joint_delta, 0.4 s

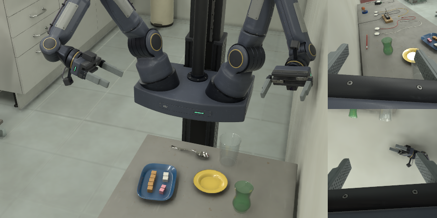R joints 16 21 -4 97 51 86 44, 442 -173 243, 4 95 -30, -98 -2 -19, 107. L joints 54 -13 -4 139 92 60 23, 367 353 238, 96 -18 -21, -23 -95 -23, 110. Torso joints 448. Camera 1511 340 891, -80 -25 -55, -31 95 1

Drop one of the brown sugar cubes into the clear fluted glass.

R450471527568488315332468 L500502500499501500499500
